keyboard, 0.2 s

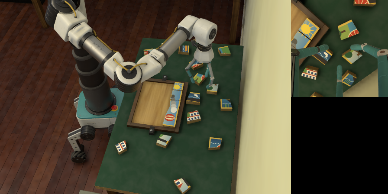R 133 1286 1083, -3 100 -6, 100 2 -2, 67, tips 0 -40 200, 34 20 200, -34 20 200. Base. Camera 1354, -8 78 62, 99 10 0

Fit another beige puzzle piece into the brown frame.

> d19 f15 s3 i1 e3
